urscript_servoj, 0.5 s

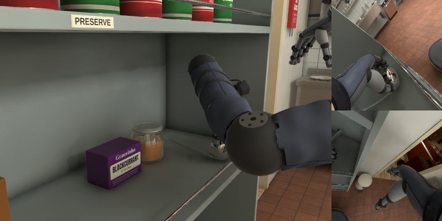R joints 130 57 -90 134 93 -106 97, 387 -223 259, 0 0 -100, 91 -42 0, 96, tips 15 -12 123, 21 106 124, 4 106 125, -13 107 122, -28 104 102. L joints 72 26 -64 84 98 -78 -52, 541 27 63, 7 -2 -100, 22 98 -1, 62, tips 15 -8 125, 21 -83 126, 4 -87 125, -12 -82 122, -27 -84 109. Torso joints 748. Camera 241 792 339, 53 -82 -24, -84 -54 0
servoj([2.2769, 0.9935, -1.5649, 2.3411, 1.6230, -1.8480, 1.6996]) # right
rq_move(0) # right
set_thumb([0.015, -0.012, 0.123]) # right
set_index([0.021, 0.106, 0.124]) # right
set_middle([0.004, 0.106, 0.125]) # right
set_ring([-0.013, 0.107, 0.122]) # right
set_little([-0.028, 0.104, 0.102]) # right
servoj([1.2590, 0.4534, -1.1198, 1.4608, 1.7080, -1.3651, -0.9047]) # left
rq_move(91) # left
set_thumb([0.015, -0.008, 0.125]) # left
set_index([0.021, -0.083, 0.126]) # left
set_middle([0.004, -0.087, 0.125]) # left
set_ring([-0.012, -0.082, 0.122]) # left
set_little([-0.027, -0.084, 0.109]) # left
set_torso([0.748])

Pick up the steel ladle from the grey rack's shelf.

servoj([2.2764, 0.9936, -1.5652, 2.3409, 1.6220, -1.8477, 1.6989]) # right
servoj([1.0495, 0.5408, -0.9452, 1.5045, 1.8619, -1.1818, -1.0560]) # left
rq_move(135) # left
set_thumb([0.016, -0.025, 0.123]) # left
set_index([0.021, -0.070, 0.125]) # left
set_middle([0.004, -0.081, 0.125]) # left
set_ring([-0.012, -0.079, 0.122]) # left
set_little([-0.027, -0.080, 0.109]) # left
